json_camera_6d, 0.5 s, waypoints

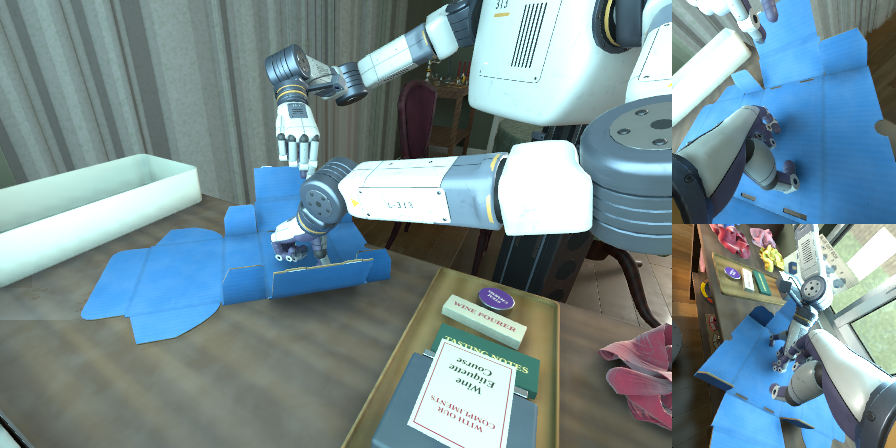R -58 -96 677, -2 92 40, 27 39 -88, 23, tips 15 20 125, 15 72 125, 6 44 74, -10 40 66, -22 39 60. L -51 76 643, 8 84 54, 71 33 -62, 30, tips 17 -16 107, 16 -78 107, 6 -44 74, -10 -40 66, -22 -39 60. Camera 1099, 2 -88 -47
{"right": {"position": [-0.058, -0.096, 0.677], "rotation": [0.964, -0.088, 0.253, 0.267, 0.387, -0.883], "gripper": 0.023, "thumb": [0.015, 0.020, 0.125], "index": [0.015, 0.072, 0.125], "middle": [0.006, 0.044, 0.074], "ring": [-0.010, 0.040, 0.066], "little": [-0.022, 0.039, 0.060]}, "left": {"position": [-0.051, 0.076, 0.643], "rotation": [0.696, -0.436, 0.571, 0.714, 0.328, -0.619], "gripper": 0.030, "thumb": [0.017, -0.016, 0.107], "index": [0.016, -0.078, 0.107], "middle": [0.006, -0.044, 0.074], "ring": [-0.010, -0.040, 0.066], "little": [-0.022, -0.039, 0.060]}}

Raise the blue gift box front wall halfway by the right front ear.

{"right": {"position": [-0.041, -0.089, 0.695], "rotation": [0.963, -0.073, 0.261, 0.267, 0.411, -0.872], "gripper": 0.010, "thumb": [0.015, 0.029, 0.124], "index": [0.015, 0.062, 0.124], "middle": [0.006, 0.044, 0.074], "ring": [-0.010, 0.040, 0.065], "little": [-0.021, 0.039, 0.059]}, "left": {"position": [-0.049, 0.094, 0.654], "rotation": [0.701, -0.442, 0.560, 0.709, 0.340, -0.618], "gripper": 0.029, "thumb": [0.014, -0.017, 0.109], "index": [0.016, -0.078, 0.107], "middle": [0.006, -0.044, 0.074], "ring": [-0.010, -0.040, 0.066], "little": [-0.021, -0.039, 0.060]}}
